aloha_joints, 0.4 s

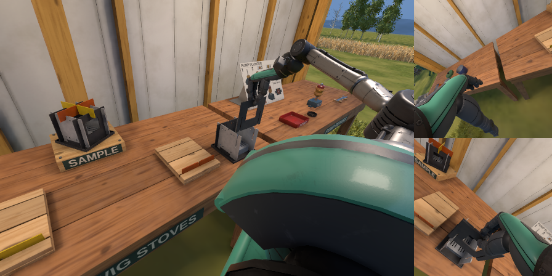R joints 86 117 -72 73 112 -65 -32, 268 -749 252, 7 -2 -100, 97 -23 8, 0, tips 15 40 124, 20 53 126, 4 52 124, -13 50 122, -27 49 109. L joints 1 72 51 118 82 -105 14, 360 444 342, 0 0 -100, -100 -1 0, 96, tips 15 12 123, 21 -106 124, 4 -106 125, -13 -107 122, -28 -104 102. Torso joints 281. Base. Head -59 30. Camera 86 -78 507, 40 -74 -54, -85 -52 7
[0.024, 1.262, 0.898, 2.052, 1.432, -1.825, 0.247, 1.00, 0.015, 0.012, 0.123, 0.021, -0.106, 0.124, 0.004, -0.106, 0.125, -0.013, -0.107, 0.122, -0.028, -0.104, 0.102, 1.494, 2.035, -1.252, 1.276, 1.952, -1.127, -0.559, 0.00, 0.015, 0.040, 0.124, 0.020, 0.053, 0.126, 0.004, 0.052, 0.124, -0.013, 0.050, 0.122, -0.027, 0.049, 0.109, 0.281, 0.000, 0.000, 0.000, -1.028, 0.524]

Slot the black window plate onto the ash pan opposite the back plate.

[0.024, 1.260, 0.900, 2.052, 1.431, -1.826, 0.245, 1.00, 0.015, 0.012, 0.123, 0.021, -0.106, 0.124, 0.004, -0.106, 0.125, -0.013, -0.107, 0.122, -0.028, -0.104, 0.102, 1.506, 2.027, -1.319, 1.273, 1.975, -1.091, -0.594, 0.00, 0.015, 0.056, 0.118, 0.020, 0.041, 0.121, 0.004, 0.048, 0.122, -0.012, 0.049, 0.121, -0.027, 0.049, 0.109, 0.281, 0.000, 0.000, 0.000, -1.028, 0.524]
